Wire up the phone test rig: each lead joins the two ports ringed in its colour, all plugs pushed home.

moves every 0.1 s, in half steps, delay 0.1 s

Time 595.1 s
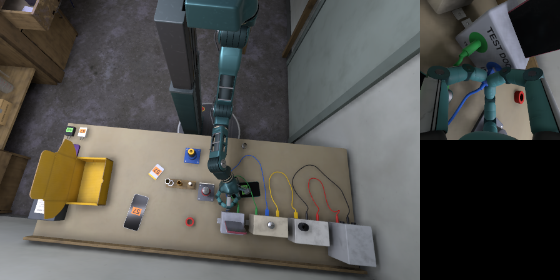C572 R520757250495554416411460480006t500486637i504502631m487507638e516722360

R500496496i494497496
R500498494t500512492
R500498492
hold
R500496492
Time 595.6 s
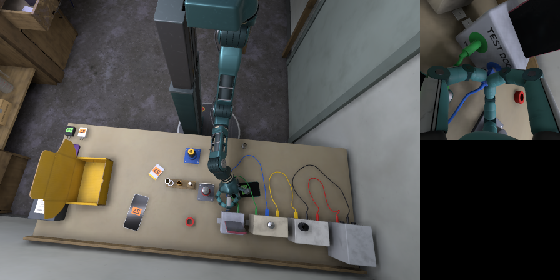C572 R520757250495555417411460480005t500486637i503502630m487507638e516722360

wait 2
Ri496498499m515491488
hold
Rt500511493
R500496492
hold
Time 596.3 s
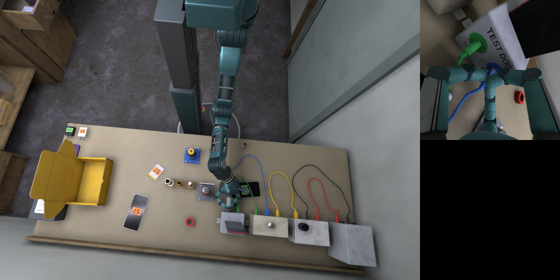C572 R520757250495555417411460480004t500486637i502501629m487507638e516721360

R498494490i498499500m515492489
hold
R500494490t500510493m514492490
R500494490i499499501
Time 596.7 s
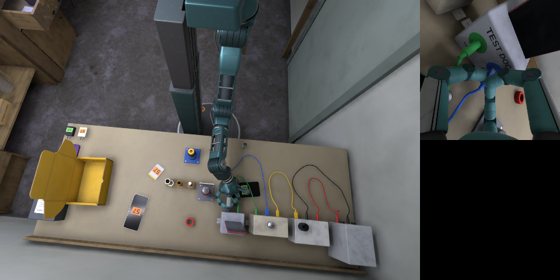C572 R520757250495555417411460479004t500486638i501501629m487507638e516721360

hold
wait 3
R500494490m513492490
hold
R498494488
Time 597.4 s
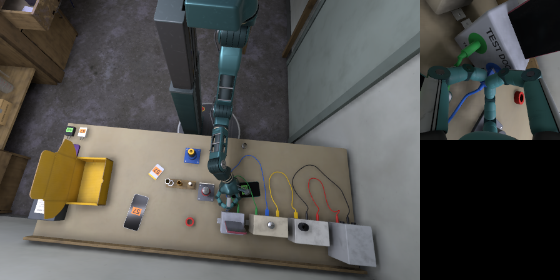C572 R520757250495555417411460479004t500486638i501501629m487507638e516721359

R498494486
hold
R500492486
hold
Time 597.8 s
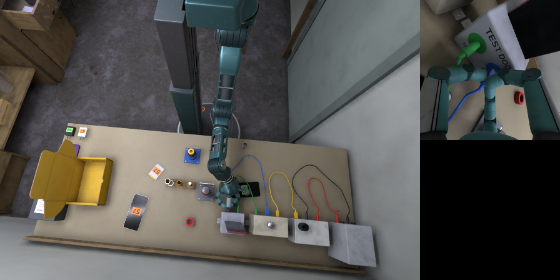C572 R520757250495555417411460479004t500486638i501501629m487507638e516721359

hold
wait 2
R498492486
R497492484
hold
